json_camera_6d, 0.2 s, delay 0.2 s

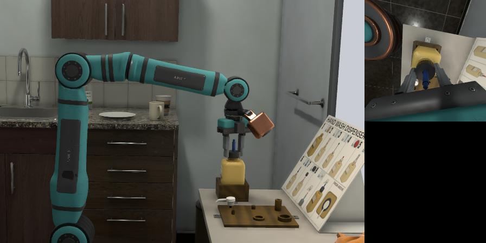R 178 110 1840, -2 99 15, 90 -4 43, 45. Camera 549, 3 -99 -16
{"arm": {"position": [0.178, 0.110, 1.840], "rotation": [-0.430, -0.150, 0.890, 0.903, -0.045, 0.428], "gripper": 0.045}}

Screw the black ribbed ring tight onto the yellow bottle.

{"arm": {"position": [0.178, 0.111, 1.841], "rotation": [-0.374, -0.153, 0.915, 0.927, -0.034, 0.374], "gripper": 0.055}}
